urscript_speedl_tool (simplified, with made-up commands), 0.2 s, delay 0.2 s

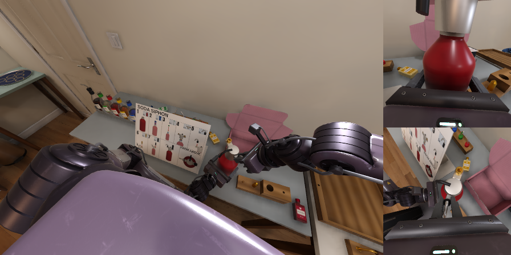R 183 459 210, -29 89 35, 77 0 64, 17. L 180 617 258, 72 17 67, 68 -1 -73, 93. Base. Camera 724, 0 79 62, 100 0 0

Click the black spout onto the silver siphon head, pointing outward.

right: speedl(in_tool([0.019, 0.005, -0.038, 0.00, 0.00, 0.00]), a=5)
right: rq_move(255)
left: speedl(in_tool([0.000, 0.000, 0.000, 0.00, 0.00, 0.00]), a=5)
left: rq_move(62)
set_base([0.000, 0.000, 0.00])
